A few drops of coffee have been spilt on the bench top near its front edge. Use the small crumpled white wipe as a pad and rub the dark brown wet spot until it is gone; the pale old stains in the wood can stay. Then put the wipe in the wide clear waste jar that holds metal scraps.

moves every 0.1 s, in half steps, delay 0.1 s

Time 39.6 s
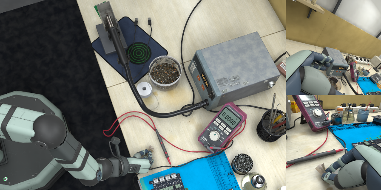C567 R497838339531571564590500457000t514532605i514544606m506536560r492534553e436745331 L449743465526523406405487471080t513510603i518411604m503411605r489410602e347713511

R504504504
R500504498
R498504492
R502504488
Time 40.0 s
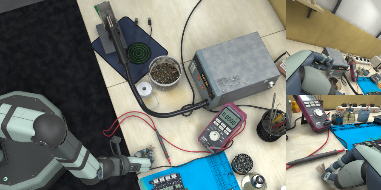C567 R498838339531571564590500457000t514532605i514544606m506536560r492534553e436745332 L449743465526523406405487471080t513510603i518411604m503411605r489410602e347713511

R506504488
R510504492
R514504498
R516504506
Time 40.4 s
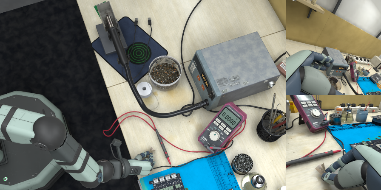C567 R498838337531571564590500457000t514532605i514544606m506536560r492534553e435746331 L449743465526523406405487471080t513510603i518411604m503411605r489410602e347713511

R512504512
R506504516
R502504514
R498504508
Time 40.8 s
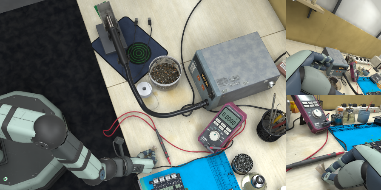C567 R500838339531571564590500457000t514532605i514544606m506536560r492534553e436746332 L449743465526523406405487471080t513510603i518411604m503411605r489410602e347713511

R496504500
R496504494
R498504490
R502504492
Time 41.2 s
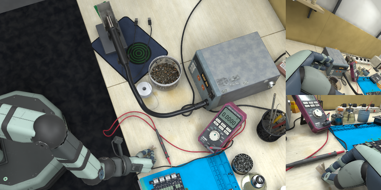C567 R499838339531571564590500457000t514532605i514544606m506536560r492534553e436746331 L449743465526523406405487471080t513510603i518411604m503411605r489410602e347713511

R506504496
R508504504
R508504508
R504504512
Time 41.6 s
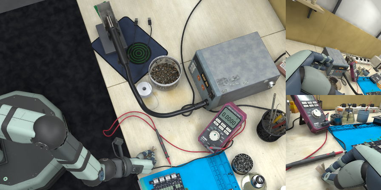C567 R500838339531571564590500457000t514532605i514544606m506536560r492534553e436746331 L449743464526523406405487471080t513510603i518411604m503411605r489410602e347713511

R500504512
R494504508
R490504500
R490504494
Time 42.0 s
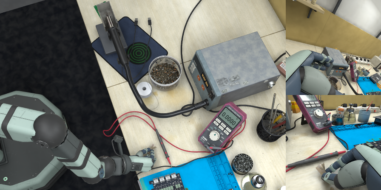C567 R499838340531571564590500457000t514532605i514544606m506536560r492534553e436745332 L449743465526523406405487471080t513510603i518411604m503411605r489410602e347713511

R494504490
R500504490
R504504494
R508504500
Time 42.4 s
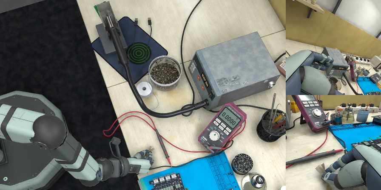C567 R497838338531571564590500457000t514532605i514544606m506536560r492534553e436745331 L449743465526523406405487471080t513510603i518411604m503411605r489410602e347713511

R508504508
R506504514
R504504516
R500504512
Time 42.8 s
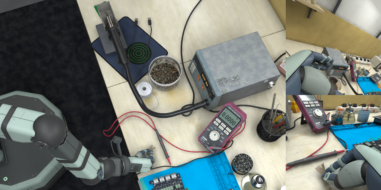C567 R498838340531571564590500457000t514532605i514544606m506536560r492534553e436745332 L449743464526523406405487471080t513510603i518411604m503411605r489410602e347713511

R496504508
R494504500
R494504496
R502504504
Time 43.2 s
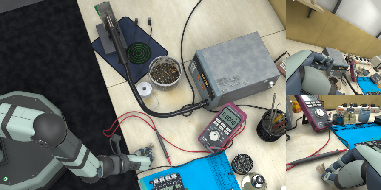C567 R497838341531571564590500457000t514532605i514544606m506536560r492534553e436745332 L449743465526523406405487471080t513510603i518411604m503411605r489410602e347713511

R510502516
R514490522502500500500
R516476524504500500500
R516468522504500498500
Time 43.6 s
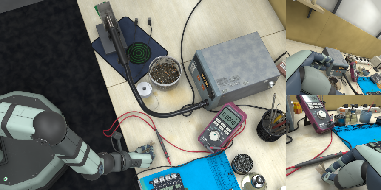C567 R499836344531570564590500457000t514532605i514544606m506536560r492534553e436744333 L449743465526523406405487471080t513510603i518411604m503411605r489410602e347713511

R514466520504500498500
R510478512
hold
hold
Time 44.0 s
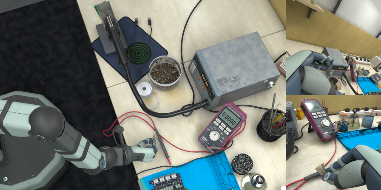C567 R501830347532568566590500457000t514532605i514544606m506536560r492534553e435738334 L449743465526523406405487471080t513510603i518411604m503411605r489410602e347713511

hold
R498520496498500500500
R496536490496500502500
R496540488496500502500
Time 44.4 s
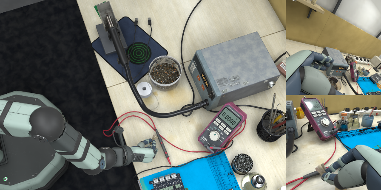C567 R500833346531569565590500457000t514532605i514544606m506536560r492534553e436741334 L449743465526523406405487471080t513510603i518411604m503411605r489410602e347713511

R498532492496500502500
R500522494
R500514496
R498508496
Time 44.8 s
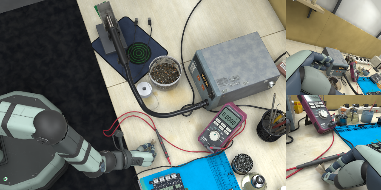C567 R500837344531571564590500457000t514532605i514544606m506536560r492534553e436744334 L449743465526523406405487471080t513510603i518411604m503411605r489410602e347713511

R494506496
R494504492
R496504488
R502504488
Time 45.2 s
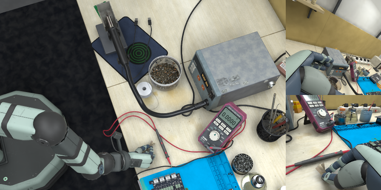C567 R498838343531571564590500457000t514532605i514544606m506536560r492534553e436744333 L449743465526523406405487471080t513510603i518411604m503411605r489410602e347713511

R508504490
R512504496
R512504502
R508504506
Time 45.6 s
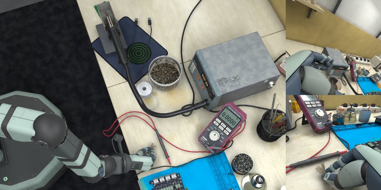C567 R499838341531571564590500457000t514532605i514544606m506536560r492534553e436745332 L449743465526523406405487471080t513510603i518411604m503411605r489410602e347713511

R504504508e502496512
R500504508e502496510
R496504506
R492504498
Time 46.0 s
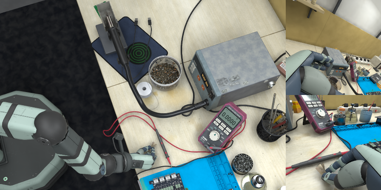C567 R500838342531571564590500457000t514532605i514544606m506536560r492534553e436745334 L449743465526523406405487471080t513510603i518411604m503411605r489410602e347713511

R492504490
R496504488
R502504490
R506504494
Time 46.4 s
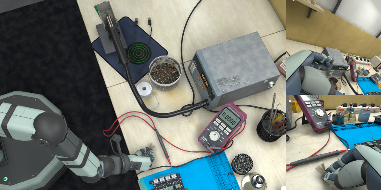C567 R498838341531571564590500457000t514532605i514544606m506536560r492534553e436745333 L449743465526523406405487471080t513510603i518411604m503411605r489410602e347713511

R510504496
R510504504
R508504510
R504504512
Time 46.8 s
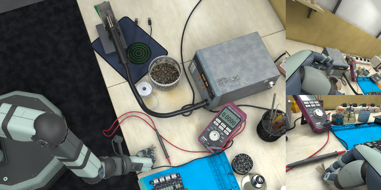C567 R499838340531571564590500457000t514532605i514544606m506536560r492534553e436745333 L449743464526523406405487471080t513510603i518411604m503411605r489410602e347713511

R498504512
R492504508
R490504502
R492504496
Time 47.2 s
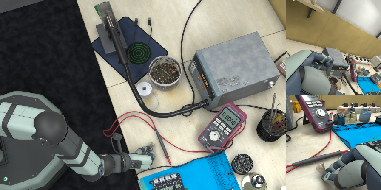C567 R498838342531571564590500457000t514532605i514544606m506536560r492534553e436744334 L449743465526523406405487471080t513510603i518411604m503411605r489410602e347713511

R496504492
R502504492
R506504494
R508504500
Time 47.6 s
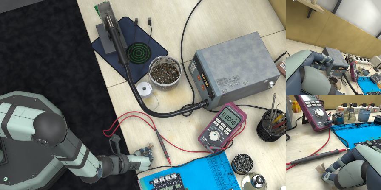C567 R497838341531571564590500457000t514532605i514544606m506536560r492534553e436745333 L449743465526523406405487471080t513510603i518411604m503411605r489410602e347713511

R510504506
R510504512
R506504514
R500504512
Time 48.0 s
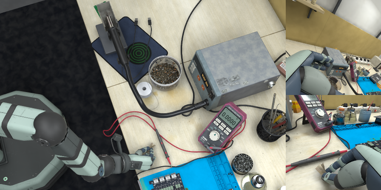C567 R499838342531571564590500457000t514532605i514544606m506536560r492534553e436745333 L449743465526523406405487471080t513510603i518411604m503411605r489410602e347713511

R496504508
R494504500
R494504494
R498504490
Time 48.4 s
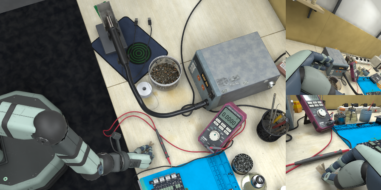C567 R497838342531571564590500457000t514532605i514544606m506536560r492534553e436744334 L449743465526523406405487471080t513510603i518411604m503411605r489410602e347713511

R504504490
R510504492
R514504496
R512504504
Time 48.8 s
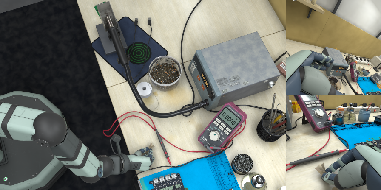C567 R498838341531571564590500457000t514532605i514544606m506536560r492534553e436745333 L449743465526523406405487471080t513510603i518411604m503411605r489410602e347713511

R510504508
R508504508
hold
hold
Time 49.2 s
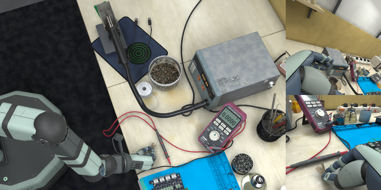C567 R500838342531571564590500457000t514532605i514544606m506536560r492534553e436745333 L449743465526523406405487471080t513510603i518411604m503411605r489410602e347713511

hold
R498504504
R494504504
R494504500
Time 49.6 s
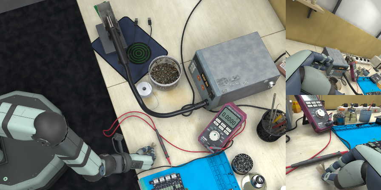C567 R499838342531571564590500457000t514532605i514544606m506536560r492534553e436745333 L449743464526523406405487471080t513510603i518411604m503411605r489410602e347713511

R494504492
R496504488
R500504486
R506504490
